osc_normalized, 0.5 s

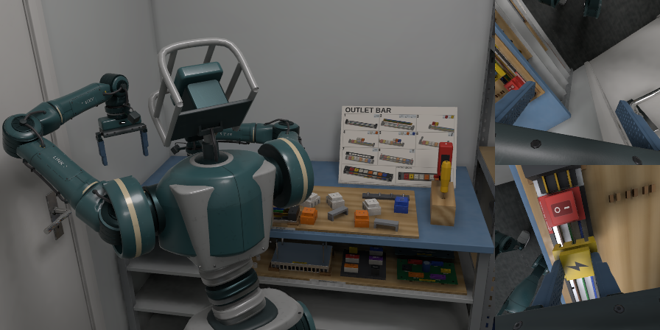R 507 -160 103, 0 -1 -100, 73 -69 0, 37. L 404 104 315, 0 0 -100, 0 100 0, 110. Base. Camera -1005 458 836, 82 -44 -38, -49 -87 -6

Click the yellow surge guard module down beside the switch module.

[0.057, 0.089, -0.087, 0.008, 0.005, 0.012, 0.51, 0.000, 0.000, 0.000, 0.000, 0.000, 0.000, -1.00, 0.000, 0.000, 0.000]
